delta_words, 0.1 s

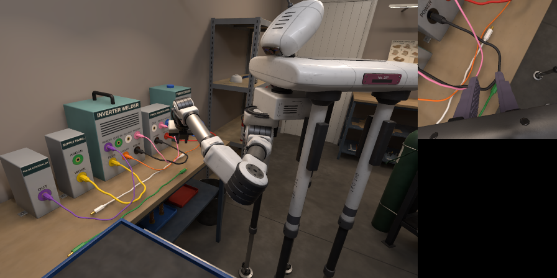R -104 393 901, -10 82 56, 99 0 17, 24. Base. Camera 558, 1 39 92, 100 -3 0

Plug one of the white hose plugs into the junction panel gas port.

R right 13 down 3 away 38 cw 10 tipright 1 B500500500
